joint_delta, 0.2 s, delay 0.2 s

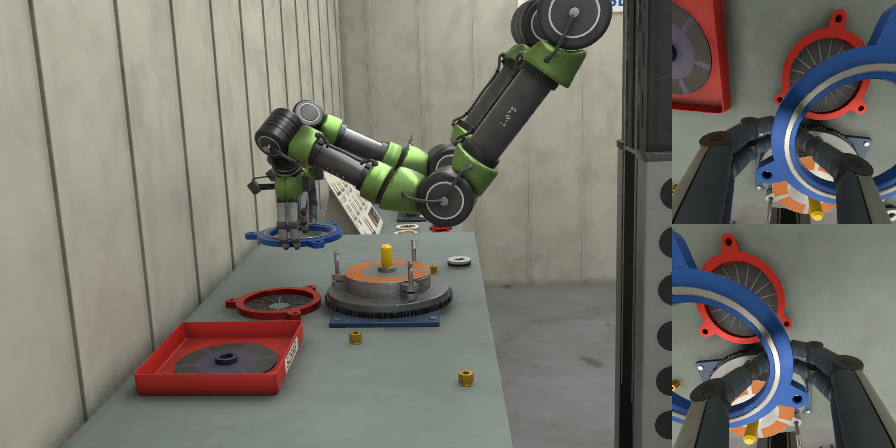R joints -8 30 88 39 -106 113, 623 -78 166, 1 -3 -100, 0 -100 3, 16, tips 0 -21 144, 12 12 146, -12 13 146. L joints -8 30 88 39 -106 114, 623 83 166, 1 4 -100, 1 -100 -4, 16, tips 0 17 144, 12 -16 146, -12 -16 146. Torso joints 673. Base. Camera 301 1611 519, 15 -97 -20, -99 -14 -6

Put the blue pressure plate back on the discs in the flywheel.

R477350740515439581485t500532483i500473486m500475487 L479349740516441579485t500468482i500527487m500526487 B500500500
